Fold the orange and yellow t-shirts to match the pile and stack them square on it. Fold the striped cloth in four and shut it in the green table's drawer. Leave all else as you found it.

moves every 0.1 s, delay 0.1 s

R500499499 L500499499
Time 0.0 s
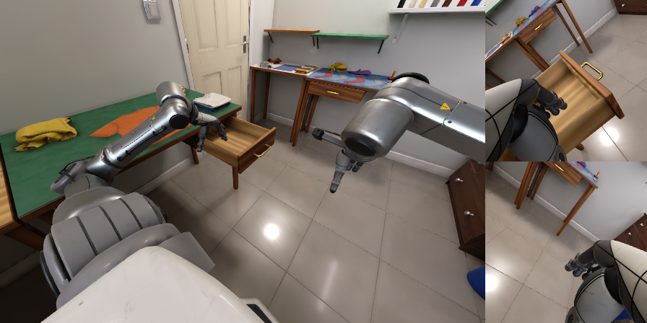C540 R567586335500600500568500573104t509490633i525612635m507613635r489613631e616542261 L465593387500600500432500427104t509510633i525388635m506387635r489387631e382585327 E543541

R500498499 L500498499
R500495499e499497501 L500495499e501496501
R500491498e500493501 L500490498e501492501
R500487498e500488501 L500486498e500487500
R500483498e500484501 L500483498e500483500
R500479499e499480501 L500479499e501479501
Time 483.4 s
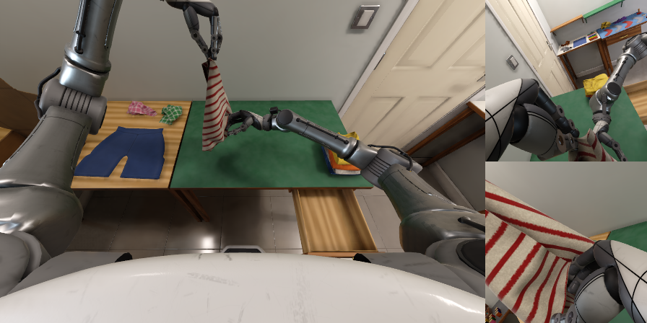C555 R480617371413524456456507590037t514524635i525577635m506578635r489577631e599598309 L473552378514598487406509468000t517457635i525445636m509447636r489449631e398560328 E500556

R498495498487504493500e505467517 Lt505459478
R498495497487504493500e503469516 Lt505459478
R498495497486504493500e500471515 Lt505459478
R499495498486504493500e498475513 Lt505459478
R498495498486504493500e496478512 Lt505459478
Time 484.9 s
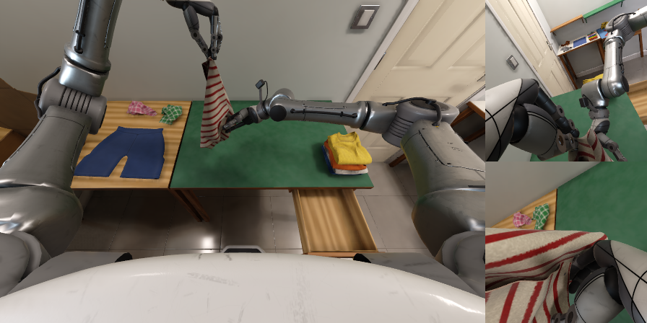C555 R478613370413524456481565574037t514524635i525577635m506578635r489577631e600567323 L473552378514598487406509468000t517457635i525445636m509447636r489449631e398560328 E500556

Lt505459478
Lt505459478
Lt505459478
Lt505459478
Lt505459478
Lt505459478
Lt505459478
Lt505459478
Lt505459478
Lt505459478
Lt505459478
Lt505459478
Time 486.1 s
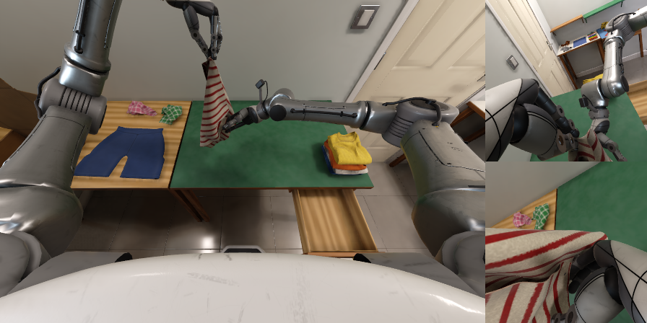C555 R478612370413524456481565574037t514524635i525577635m506578635r489577631e600567323 L473552378514598487406509468000t517457635i525445636m509447636r489449631e398560328 E500556

Lt505459478
Lt505459478
Lt505459478
Lt505459478
Lt505459478
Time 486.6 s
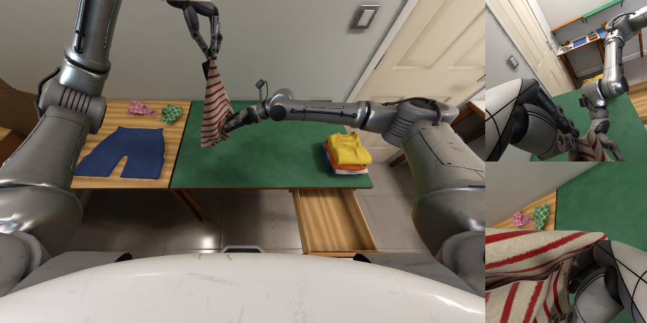C555 R478612370413524456481565574037t514524635i525577635m506578635r489577631e600567323 L473552378514598487406509468000t517457635i525445636m509447636r489449631e398560328 E500556

Lt505459478
Lt505459478
Rt501505500i500497500m500497500r500496500 Lt505459478
R499500499t501506500i500495500m500495500r500495500 Lt505459478
R499500500t501506500r500495500 Lt505459478
R499501501t501505500i500495500m500495500r500495500 Lt505459478
Rt501504500i500495500m500495500r500495500 Lt505459478
R499501500t501505500i500495500m500495500r500495500 Lt505459478
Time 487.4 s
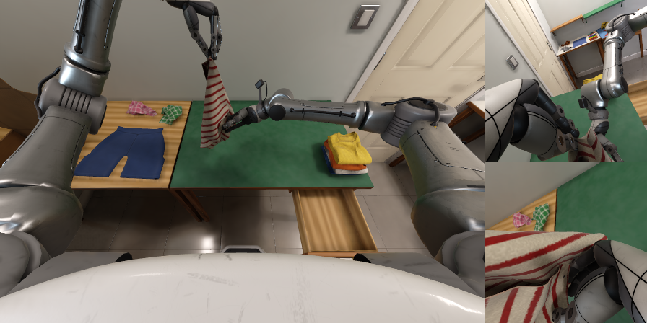C555 R477613371413524456481565574023t515532634i525571635m506571635r489570631e599568324 L473552378514598487406509468000t517457635i525445636m509447636r489449631e398560328 E500556

R499500500t501505500i500495500m500495500r500495500 Lt505459478
R499501500t501505500i500495500m500495500r500495500 Lt505459478
R499500500t501505500i500495500m500495500r500495500 Lt505459478
R499501500t501505500i500495500m500495500r500495500 Lt505459478
R499500500t501505500i500495500m500495500r500495500 Lt505459478
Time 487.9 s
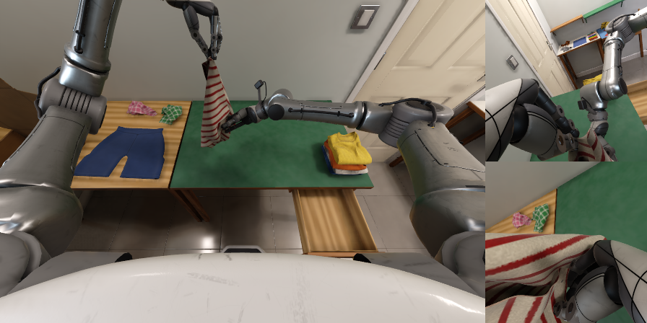C555 R477614372413524456481565574005t517541635i525562636m506562635r489561631e598568324 L473552378514598487406509468000t517457635i525445636m509447636r489449631e398560328 E500556

Rt501505500i500495500m500495500r500495500 Lt505459478
Rt501504500i500494500m500495500r500495500 Lt505459478
Rt501505500i500494500m500495500r500494500 Lt505459478
Rt501506500i499493499m500495500r500495500 Lt505459478
Lt505459478
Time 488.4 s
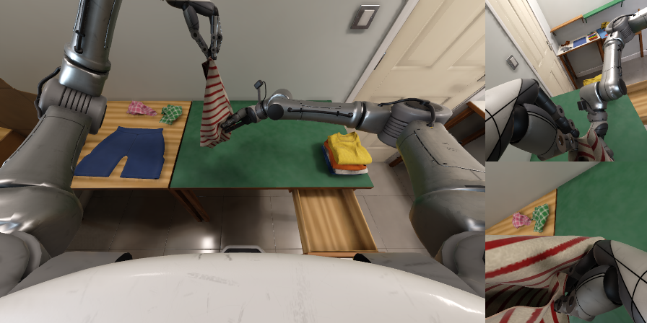C555 R477614372413524456481565574000t517543636i526557637m506556636r489553632e598569324 L473552378514598487406509468000t517457635i525445636m509447636r489449631e398560328 E500556

Rt502519493i497488496m500494497 Lt505459478
Rt504534485i495481492m499490494 Lt505459478
Rt506544477i493476488m499487492 Lt505459478
Rt506543477m499488493 Lt505459478
Rt506543478 Lt505459478
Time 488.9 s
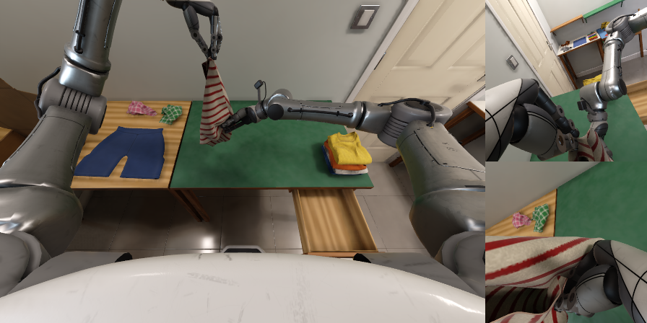C555 R477614372413524456481565574000t517545636i525555636m504550634r489551632e598569324 L473552378514598487406509468000t517457635i525445636m509447636r489449631e398560328 E500556

Rt506541478m502493496 Lt505459478
Rt505540479 Lt505459478
Rt505538479 Lt505459478
Rt505538479m499498499 Lt505459478
Rt505538479 Lt505459478
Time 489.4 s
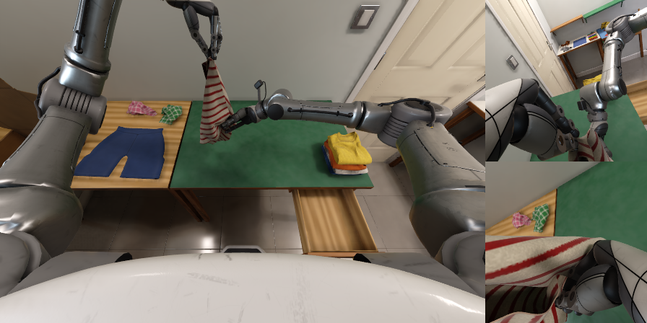C555 R477614372413524456481565574000t518549635i526556636m506545631r489551631e598569324 L473552378514598487406509468000t517457635i525445636m509447636r489449631e398560328 E500556

Rt505538479 Lt505459478
Rt505538479m500498499 Lt505459478
Rt505538479 Lt505459478
Rt505538479 Lt505459478
Rt505538479 Lt505459478
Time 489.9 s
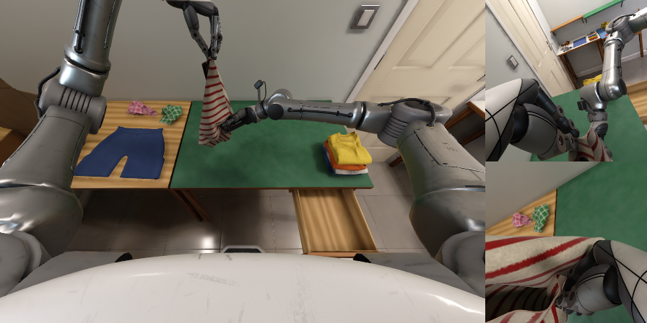C555 R477614372413524456481565574000t518549635i526557636m505544631r489551631e598569324 L473552378514598487406509468000t517457635i525445636m509447636r489449631e398560328 E500556

Rt505538479 Lt505459478
Rt505538479 Lt505459478
Rt505538479 Lt505459478
Rt505538479 Lt505459478
Rt505538479 Lt505459478
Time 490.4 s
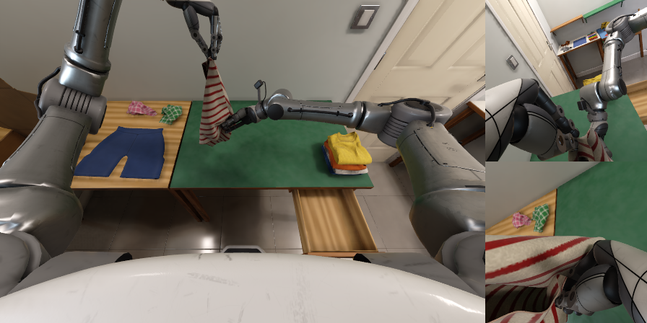C555 R477614372413524456481565574000t518549635i526557636m506544631r489551631e598569324 L473552378514598487406509468000t517457635i525445636m509447636r489449631e398560328 E500556

Rt505538479 Lt505459478
Rt505538479 Lt505459478
Rt505538479 Lt505459478
Rt505538479 Lt505459478
Rt505538479 Lt505459478
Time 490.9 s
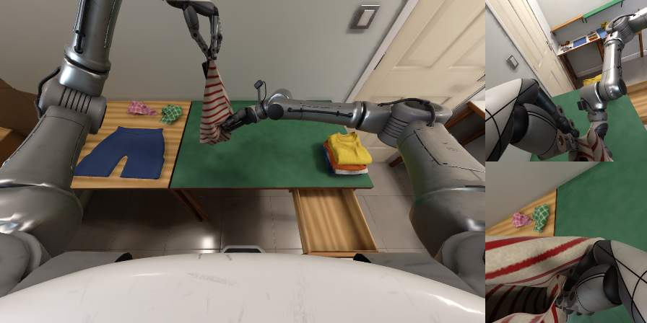C555 R477614372413524456481565574000t518549635i526557636m506544631r489551631e598569324 L473552378514598487406509468000t517457635i525445636m509447636r489449631e398560328 E500556

Rt505538479 Lt505459478
Rt505538479 Lt505459478
Rt505538479 Lt505459478
Rt505538479 Lt505459478
Rt505538479 Lt505459478
Rt505538479 Lt505459478
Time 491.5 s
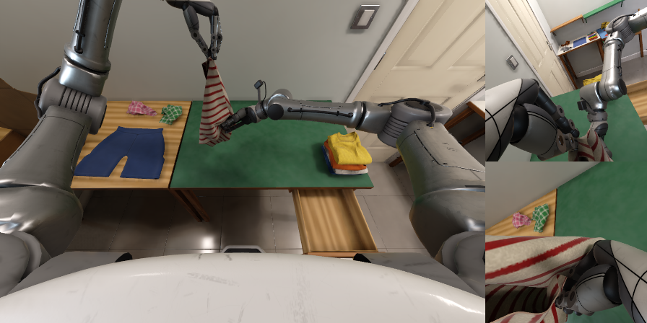C555 R477614372413524456481565574000t518549635i526557636m506544631r489551631e598569324 L473552378514598487406509468000t517457635i525445636m509447636r489449631e398560328 E500556

Rt505538479 Lt505459478
R501499498t505538479 Lt505459478
R507500497503501501500t505538479 L500500498500497500500t505459478
R513501495505501502500t505538479 L499500497500494500500t505459478
R519502493507501502500t505538479 L499502496500491500500t505459478
R522502493509501502500t505538479 L499503494500490500500t505459478
R525502493510502503500t505538479 L498505494500489500500t505459478
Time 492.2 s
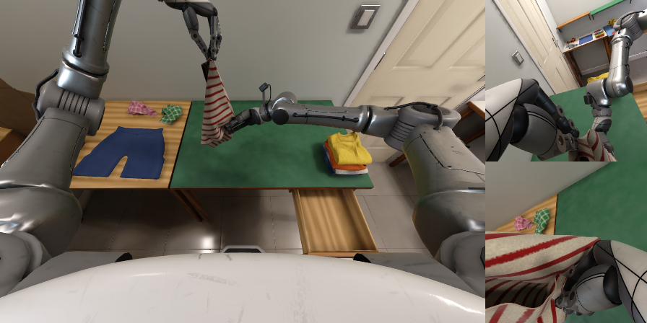C556 R481615370413525458480560578000t518549635i526556636m506544631r489551631e603570321 L472552377515598488408509461000t517457635i525445636m509448636r489449631e396561327 E500556

R527500492510502503500t505538479e524505481 L497506493500488500500t505459478
R529499492511502503500t505538479e524503480 L496507492500488500500t505459478
R531497493513501502500t505538479 L496509491500487500500t505459478
R533495493514501501500t505538479 L495511489500486500500t505459478i494524488
R535493493514501500500t505538479 L494514487500486500500t505460478
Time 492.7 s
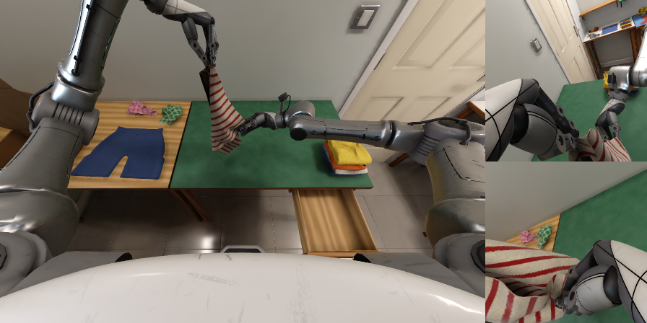C555 R495615368411530466481543588000t518549635i526556636m506544631r489551632e616572310 L471556375517598491419509443000t517457635i525445636m508448635r489449631e390566323 E500556

R534491493514500500500t505538479 L493515486500486500500t505460479
R533489493515500500500t505538479 L492517485499486500500t505460479
R531485492514500499500t505538479 L490519485499487501500t505460479
R529482490513501498500t505538479 L490521484500488501500t505460479
R526477488513501497500t505538479 L490522484500488500500t505460479
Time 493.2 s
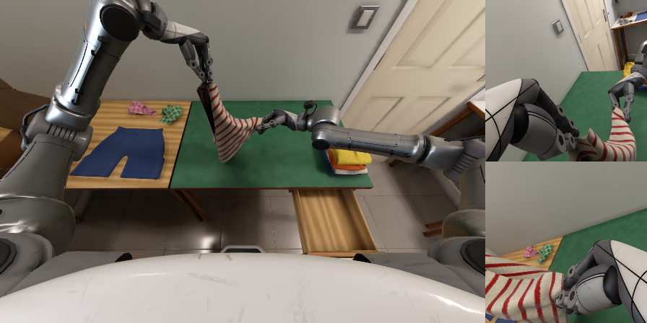C555 R513611366411538476482519597000t518549635i526557636m506544631r489551632e629572296 L467565369519598495435508424000t517456635i525444636m508449635r489449631e383574317 E500556

R524474487512501497500t505537479 L490522483500488500500t505460479e492522484
R519472487511501497500t505537480 L492520484500490500500t505460479e494519486
R514472488510501496500t505537480 L494518485500492500500t505461479i493525488e495516488
R510473489507500496500t505537480 L495516487499493501500t505461479
R507473491505500496500t505537480 L496513488499495501500t505461479
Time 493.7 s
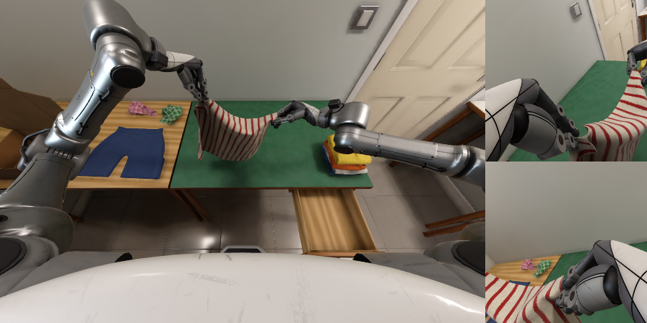C555 R525598361413548487485500599000t518549635i527557637m506544631r489551632e638568283 L463575361520598499451509413000t517456635i526444636m508449635r489449631e378583309 E500556

R505473492505500496500t505537480 L497511490500496500500t505461479
R504475491504500496500t505537480 L497509490500497500500t505461479
R502476492504499496500t505537480 L498508491500497500500t505461479
R500480493503499497500t505537480 L498506493500497500500t505461479
R500487495t505537480 L499504495t505461479
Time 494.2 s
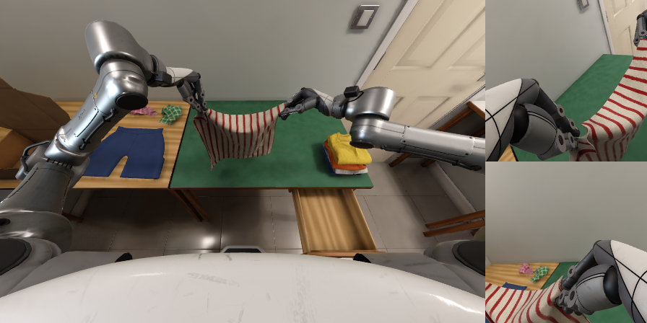C555 R528586358417556492485493599000t518550634i527557637m506544631r489551632e642559280 L462581357519598500457509410000t517456635i526445636m508449635r489449631e376587305 E500556

Rt505537480 Lt505461479
R499498499501500500500t505537480 L500499499t505461479
R499499499t505537480 Lt505461479
Rt505537480 Lt505461479
Rt505537480 Lt505461479
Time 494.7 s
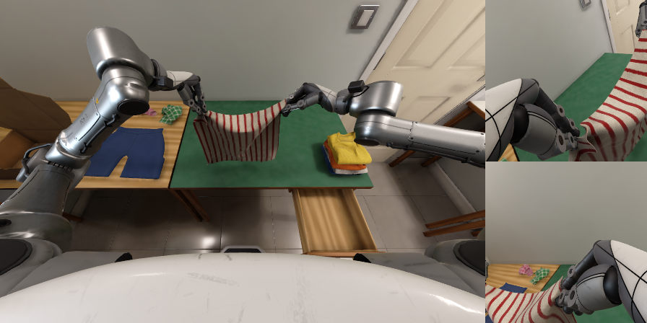C555 R528583357418557492485491598000t518550634i527557637m506545631r489551632e642557279 L462582356519598500459508409000t517456635i526445636m508449635r489449631e376588304 E500556

Rt505537480 Lt505461479
Rt505537480 Lt505461479
Rt505537480 Lt505461479
Rt505537480 Lt505461479
Rt505537480 Lt505461479
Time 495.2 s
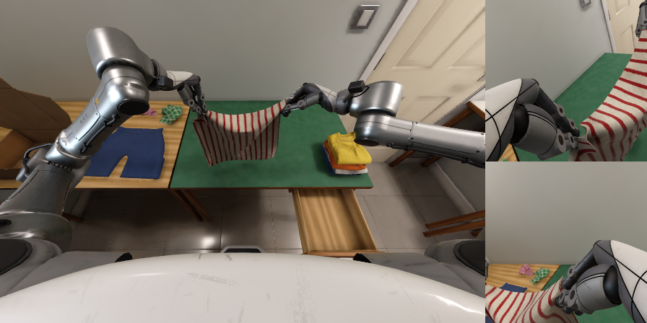C555 R528583357418557492485491598000t518550634i527557637m506545631r489551632e642557279 L462582356519598500459508409000t517456635i526445636m508449635r489449631e376588304 E500556

Rt505537480 Lt505461479
Rt505537480 Lt505461479
Rt505537480 Lt505461479
Rt505537480 Lt505461479
Rt505537480 Lt505461479
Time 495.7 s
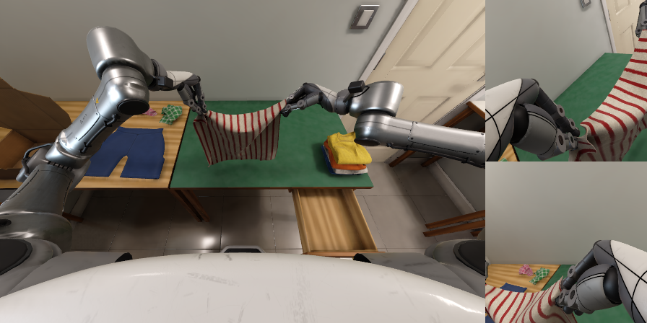C555 R528583357418557492485491598000t518550634i527557637m506545631r489551632e642557279 L462582356519598500459508409000t517456635i526445636m508449635r489449631e376588304 E500556

Rt505537480 Lt505461479
Rt505537480 Lt505461479
Rt505536480 Lt505461479
Rt505536480 Lt505461479
Rt505537480 Lt505461479
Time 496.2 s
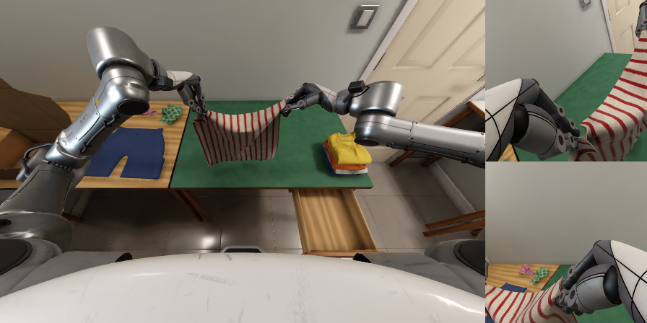C555 R528583357418557492485491598000t518550634i527557637m506545631r489551632e642557279 L462582356519598500459508409000t517456635i526445636m508449635r489449631e376588304 E500556

Rt505537480 Lt505461479
Rt505537480 Lt505461479
Rt505536480 Lt505461479
Rt505536480 Lt505461479
Rt505537480 Lt505461479
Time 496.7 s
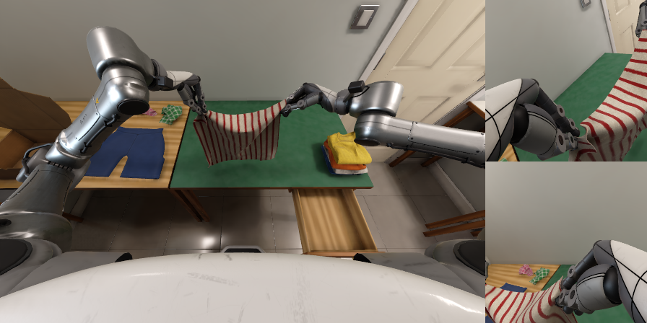C555 R528583357418557492485491598000t518550634i527557637m506545631r489551632e642557279 L462582356519598500459508409000t517456635i526445636m508449635r489449631e376588304 E500556

Rt505537480 Lt505461479
Rt505537480 Lt505461479
Rt505536480 Lt505461479
Rt505536480 Lt505461479
Rt505537480 Lt505461479
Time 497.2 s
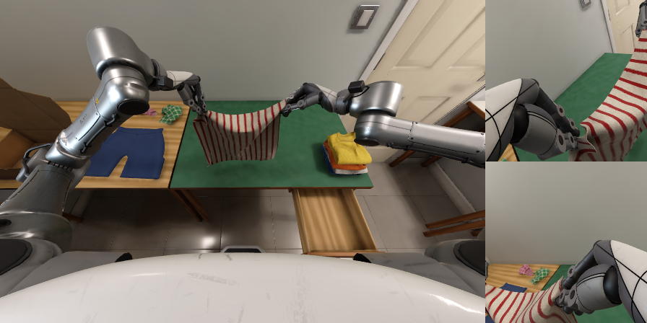C555 R528583357418557492485491598000t518550634i527557637m506545631r489551632e642557279 L462582356519598500459508409000t517456635i526445636m508449635r489449631e376588304 E500556

Rt505537480 Lt505461479
Rt505537480 Lt505461479
Rt505536480 Lt505461479
R499501497t505536480 L499500496t505461479
R500503491500501499500t505537480 L497502491500499501500t505461479
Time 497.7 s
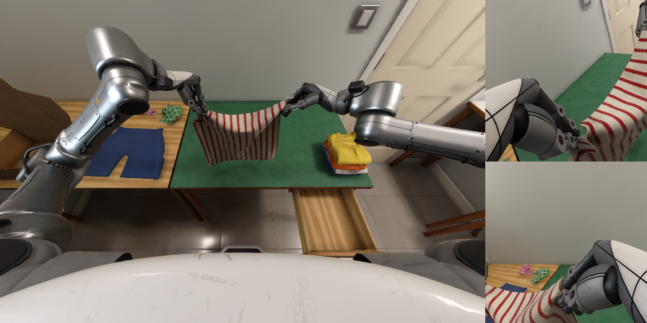C555 R528583357418557492485491598000t518550634i527557637m506545631r489551632e642557279 L462582356519598500459508409000t517456635i526445636m508449635r489449631e376588304 E500556

R500506486t505537480 L495504486501498501500t505461479
R501508484500501499500t505537480 L494506484501497501500t505461479
R500509485500501500500t505536480 L496506486502498501500t505461479e515527494
R500509489500501500500t505536480 L498505491502499502500t505461479e558562501
R501508493500501500500t505537480 L498507494500499501500t505461479e584574501
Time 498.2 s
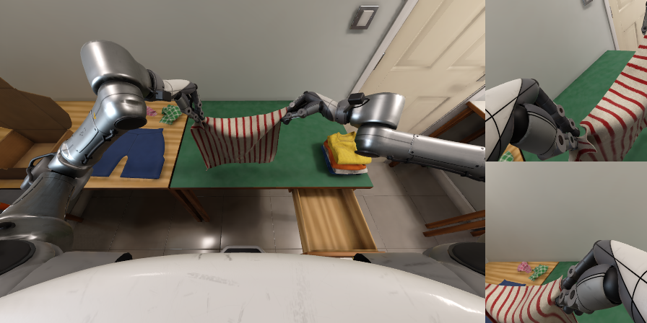C555 R529587351419558494487491599000t518550634i527557637m506545631r489551632e644562275 L460585350518598504461511408000t517455635i526445636m508449635r489449631e383601301 E500556

R502507495500501499500t505537480 L498509495498498501500t505461479e572554498
R501509496t505537480 L498511495t505461479e545530495
R501513496500501499500t505537480 L497513496500498502500t505461479e525519491
R501517499501501498500t505536480 L497517498t505461479e509514487
R502519504501500497500t505537480 L498520503t505461479e490506485
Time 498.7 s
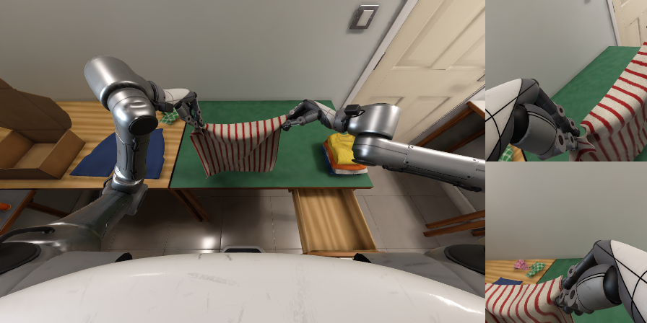C555 R530594349420559496489491599000t518550634i527557637m506545631r489551632e643567272 L458592349517599503464509407000t517455635i526445636m508449635r489449631e404619297 E500556

R502520508500500497500t505537480 L500521507500500501500t505461479e478500487
R501519511500500498500t505536480 L499519511t505461479e474495489
R500516513t505536480 L499517513t505461479e475493492
R499514516501500498500t505536480 L498516516t505461479e482494495
R499514520t505536480 L499515519t505461479e492498497
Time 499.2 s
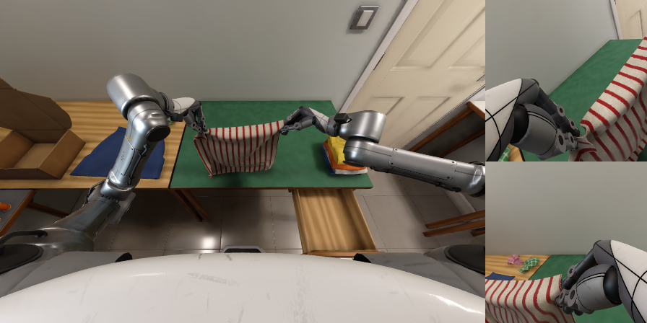C555 R530602355421562496488491599000t518550634i527557637m506545631r489551632e641571274 L459601353515599503464508407000t517455635i526444636m508449635r489449631e395618292 E500556

R499514523500501498500t505536480 L499514523t505461479
R500513523t505536480 L499513524t505461479
R500513523t505536480 L499514524t505461479
R499514523501500498500t505536480 L499514523t505461479
R499515522t505536480 L499515522t505461479
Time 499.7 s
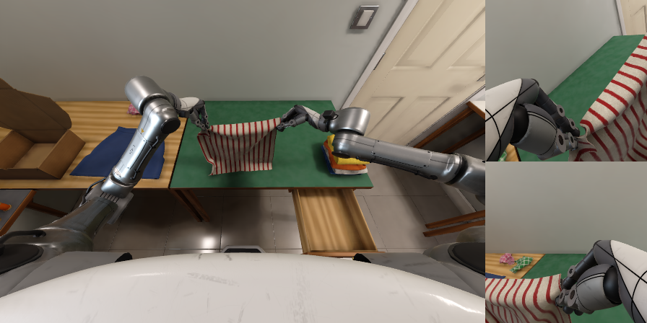C555 R530610367423563496488492599000t518550634i527557637m506545631r489551632e637574282 L458608365516599502464508407000t517455635i526445636m508449635r489449631e394617292 E500556

R499515521t505536480 L499516521t505461479
R500516520500501499500t505536480 L499517521t505461479
R499516520500501498500t505536480e489503517 L499516521t505461479
R499516520t505536480e488503517 L499516521t505461479
R499515520t505536480e488502517 L499516520t505461479
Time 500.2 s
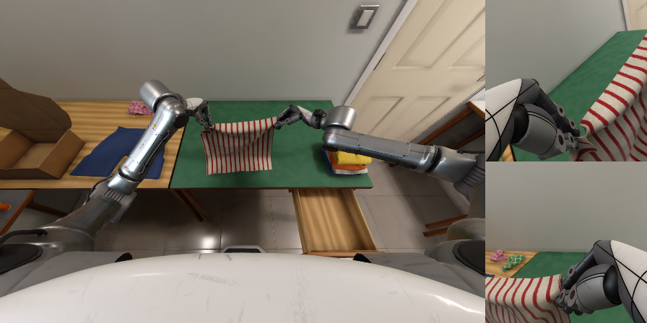C555 R530618378424565496488492599000t518550634i527557637m506545631r489551632e632575290 L458617377516599502464508407000t517455635i526445636m508449635r489449631e396617293 E500556

R500516520501500499500t505536480e487502517 L499516520t505461479
R500516519501501498500t505536480e486504517 L500516519t505461479
R499515519501501498500t505536480 L500516519t505461479
R499515518t505536480 L500516518t505461479
R499515517501500498500t505536480 L499515518t505461479
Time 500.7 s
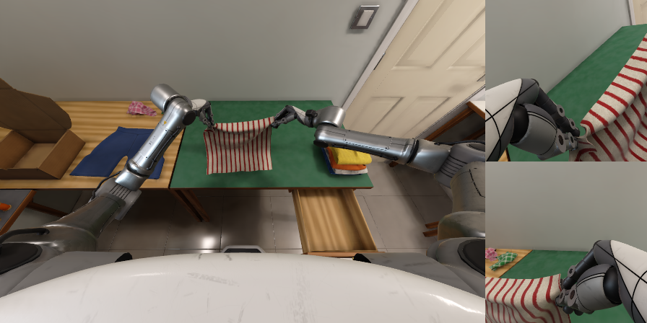C555 R530628388426567497488492599000t518550634i527557637m506545631r489551632e626576297 L458626387516599502463508407000t517455635i526445636m508449635r489449631e399617295 E500556

R499515516t505536480 L499515517t505461479
R499514516500501498500t505536480 L499514516t505461479
R500514516500501498500t505536480 L500514515t505461479
R500513514t505536480 L499513514t505461479
R499512513t505536480 L499513513t505461479
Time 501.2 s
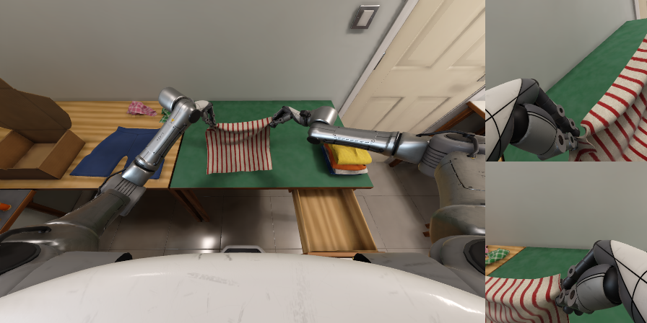C555 R530636397427569497488492599000t519551634i527557637m506545631r489551632e620576305 L458634396516599502463508407000t517455635i526445636m508449635r489449631e402616298 E500556

R499512513501500498500t505536480 L499512513t505461479
R499511512t505536480 L500511512t505461479
R499510511500501498500t505536480 L500510511t505461479
R500509509t505536480 L500510509t505461479
R499509508t505536480 L499509508t505461479
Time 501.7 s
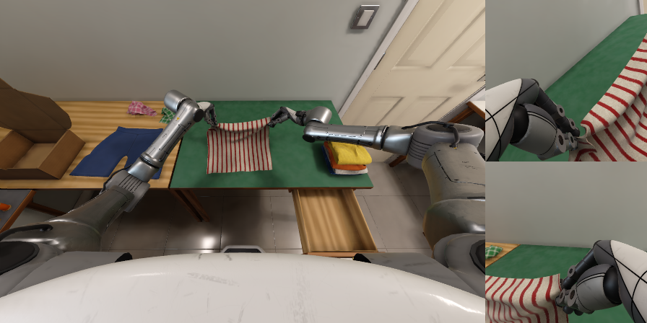C555 R530642404429570497488492599000t519551634i527558637m506545631r489551632e614575311 L458641403516599503464508407000t517455635i526445636m508449635r489449631e405615300 E500556

R499505506t505536480 L499506506t505461479
R499502502t505536480 L499502503t505461479
Rt505536480 Lt505461479
Rt505536480 Lt505461479
Rt505536480 Lt505461479
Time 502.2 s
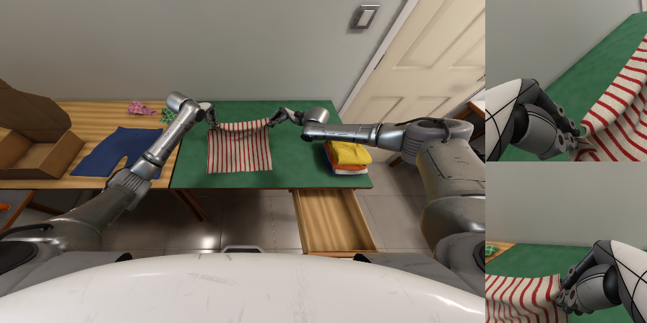C555 R530645406429570498488492599000t519551634i527558637m506545631r489551632e610574314 L458643405516599503464509407000t517455635i526445636m508449635r489449631e406615302 E500556

Rt505536480 Lt505461479
Rt505536480 Lt505461479
Rt505536480 Lt505461479
R497497495501500499500t505536480 L499497495499500500500t505461479
R496495491503500499500t505536480 L498494490498500501500t505461479
R496494487504500500500t505536480 L497493486497499501500t505461479
R496493486504500500500t505536480 L497493484497499501500t505461479
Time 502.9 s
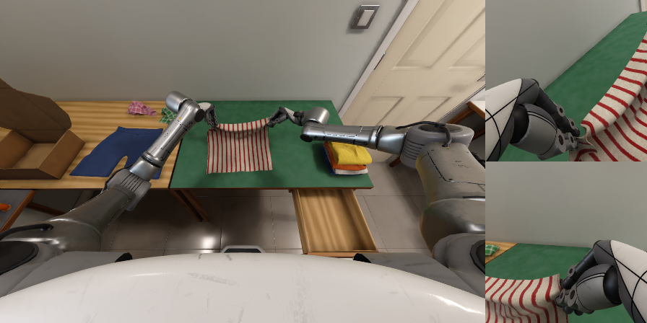C556 R529644405430571499488490599000t519551634i527558637m506545631r489551632e612577311 L457642403515599502464507407000t517455635i526445636m508449635r489449631e406615301 E500556

R496493484505500500500t505536480 L497494482496500501500t505461479
R496495483505500500500t505536480 L497496481495500502500t505461479
R497498480506500500500t505536480 L498498479494500502500t505461479
R497500478507500500500t505536480 L499499478493500503500t505461479
R499502475508500500500t505536480 L500501476492500503500t505461479
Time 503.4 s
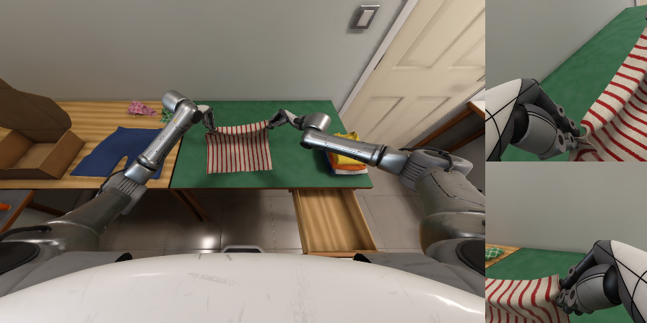C555 R528641398430572505488482598000t519551634i527558637m506545631r489551632e616590300 L456640395513599495464500407000t518455635i526444636m508449635r489449631e403616298 E500556

R500503474508500500500t505536480 L501502475492500503500t505461479
R500504473509500500500t505536480 L501504475492500503500t505461479
R499505473509500500500t505536480 L501505475492500503500t505461479
R499507473508500500500t505536480 L502506476491501503500t505461479
R499508474508500500500t505536480 L502507477490502504500t505461479
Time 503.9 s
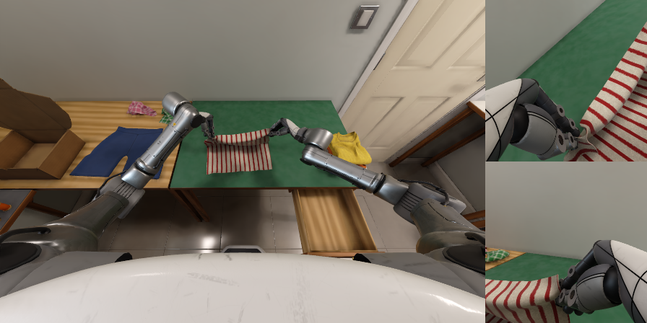C555 R528643386431571516489468594000t519551634i527557637m506545631r489551632e617607283 L456642382508598482465486408000t518455635i527444636m508449635r489449631e401617296 E500556

R500511476508501500500t505536480 L502510478489503504500t505461479
R501513477508501500500t505536480 L502512479489503504500t505461479
R501515477507500499500t505536480 L502514480490503504500t505461479
R500514478507500499500t505536480 L502514481491503504500t505461479
R499514480506501500500t505536480 L502514482492503504500t505461479
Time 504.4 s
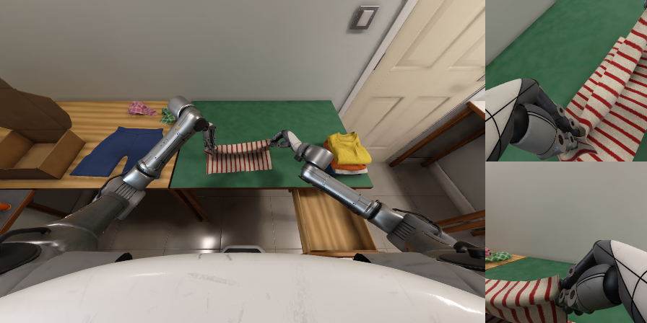C555 R529649374433569527489455589000t519551634i527557637m506545631r489551632e612621263 L457648370499593463462466414000t518455635i527444636m508449635r489449631e402618296 E500556

R499513482505501500500t505536480 L502513484492502504500t505461479
R500513483504500499500t505536480 L501512486493502503500t505461479
R501512485503500499500t505536480 L501512487494502503500t505461479
R500512487503501499500t505536480 L501512488495502502500t505461479
R500510489t505536480 L501510490496502502500t505462479
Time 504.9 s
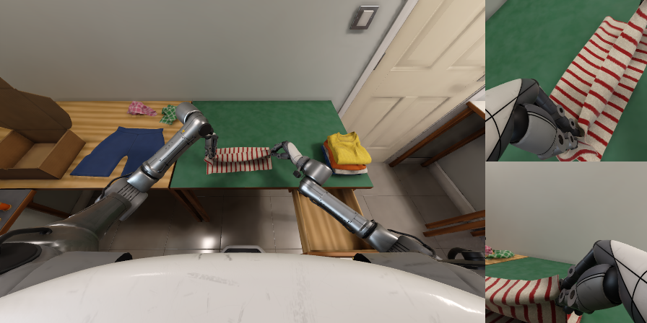C555 R529656366434568532489449585000t519551634i527557637m506545631r489551632e607628252 L458655362492588452461453421000t518455635i527444636m508449635r489449631e403619296 E500556

R500506493502500500500t505536480 L500506494t505462479
R500502497t505536480 L500502497499501501500t505462479
Rt505536480 Lt505462479
Rt505536480 Lt505462479
Rt505536480 L500499499t505462479
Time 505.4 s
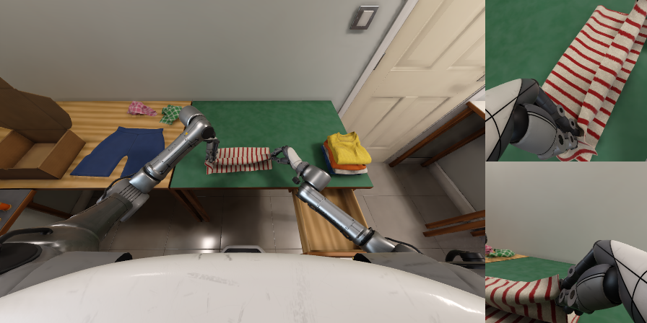C555 R530659364434567534490447584000t519551634i527557637m506545631r489551632e606629250 L458657360490586450461450423000t518455635i527444636m508449635r489449631e404619296 E500556

Rt505536480 Lt505462479
Rt505536480 Lt505462479
Rt505536480 Lt505462479
R499497501499500500500t505536480 L499497501t505462479
R499493504498500500500t505536480 L499494504501499499500t505462479
R499490507497500500500t505536480 L499490507502499499500t505462479
R499488509496500500500t505536480 L499489508503499499500t505462479
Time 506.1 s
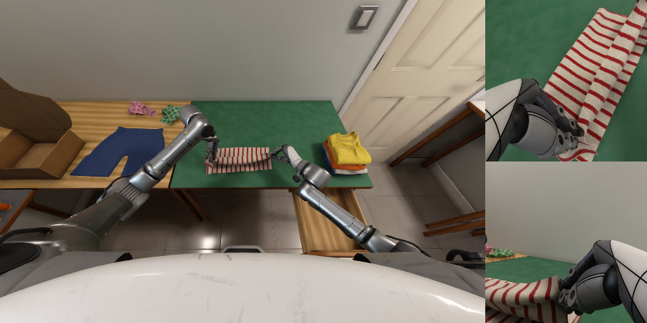C555 R529657366434568532490449585000t519551634i527557637m506545631r489551632e608627253 L458656362491587451461451422000t518455635i527444636m508449635r489449631e404619297 E500556

R499487511495499500500t505536480 L498488509504499498500t505462479
R499487512495499501500t505536480 L498487510504499498500t505462479
R498486513495499501500t505536480 L498486511504499498500t505462479
R499485513494500500500t505536480 L498486512503499498500t505462479
R499483514494500500500t505536480 L497485513504499498500t505462479
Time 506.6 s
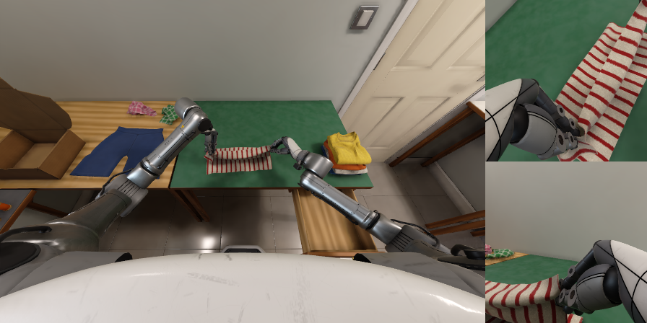C555 R529651371433569526489456589000t519551634i527557637m506545631r489551632e612622261 L458650367494589456461457419000t518455635i527444636m508449635r489449631e403617298 E500556

R499483515495500500500t505536480 L497483514505498498500t505462479
R498482516495499500500t505536480 L498481514505498498500t505462479
R498481517495500499500t505536480 L498481514505499498500t505461479
R499483519495500499500t505536480 L498484516505499498500t505461479
R498487520495500499500t505536480 L497488518505499498500t505461479
